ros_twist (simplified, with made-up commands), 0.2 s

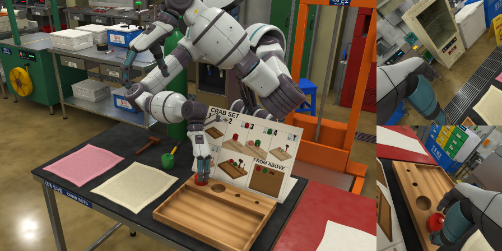R 496 313 899, 0 0 -100, 54 84 0, 58, tips 22 18 153, 30 97 155, 6 97 155. L 729 315 1352, 0 0 -100, -100 0 0, 119, tips 21 14 152, 30 -130 154, 6 -130 154. Base. Camera 1249 1218 1695, -54 -71 -45, -80 61 -1

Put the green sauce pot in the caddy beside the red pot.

right_twist: {linear: {x: 0.003, y: -0.079, z: 0.121}, angular: {x: -0.02, y: 0.01, z: 0.11}}
right_gripper: {position: 0.067}
right_thumb: {thumb_x: -0.001, thumb_y: -0.026, thumb_z: 0.000}
right_index: {index_x: 0.000, index_y: 0.020, index_z: 0.000}
right_middle: {middle_x: 0.000, middle_y: 0.020, middle_z: 0.000}
left_twist: {linear: {x: 0.000, y: 0.000, z: 0.000}, angular: {x: 0.00, y: 0.00, z: 0.00}}
left_gripper: {position: 0.119}
left_thumb: {thumb_x: 0.000, thumb_y: 0.000, thumb_z: 0.000}
left_index: {index_x: 0.000, index_y: 0.000, index_z: 0.000}
left_middle: {middle_x: 0.000, middle_y: 0.000, middle_z: 0.000}
cmd_vel: {linear: {x: 0.000, y: 0.000}, angular: {z: 0.00}}
